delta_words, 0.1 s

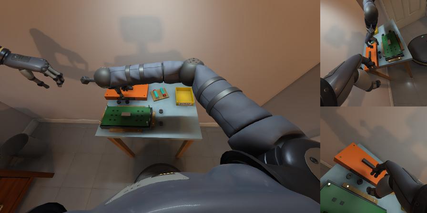R -206 454 414, 3 100 0, 3 -1 100, 38, tips 15 20 125, 24 73 125, 6 73 125, -10 41 65, -22 39 58. L -476 330 351, 0 100 0, -95 0 -31, 36, tips 15 -21 125, 24 -72 125, 6 -72 126, -10 -40 66, -22 -39 60. Base. Head -14 55. Camera 564, 0 82 57, 100 0 0

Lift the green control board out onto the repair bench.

R right 11 down 3 near 62 tipnear 1 ccw 1 open 1t499500500i500500500m500500500r500499501l500500502 L left 1 open 1t500501500r500500500l500500500 B500500500
